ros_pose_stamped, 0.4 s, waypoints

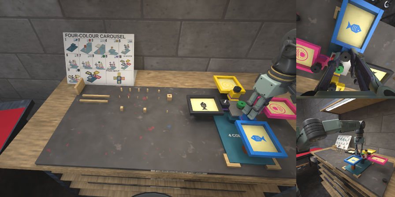R 613 -353 167, 0 0 -100, -35 94 0, 27. Base. Camera 239 5 553, 73 5 -68, 7 -100 0
pose: {position: {x: 0.6131, y: -0.3532, z: 0.1665}, orientation: {x: 0.179, y: -0.984, z: -0.002, w: 0.002}}
gripper: {position: 0.0270}
base: {forward: 0.0000, left: 0.0000, turn_left: 0.000}

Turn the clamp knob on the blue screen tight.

pose: {position: {x: 0.6137, y: -0.3529, z: 0.1669}, orientation: {x: 0.208, y: -0.978, z: -0.002, w: 0.002}}
gripper: {position: 0.0420}
base: {forward: 0.0000, left: 0.0001, turn_left: 0.000}
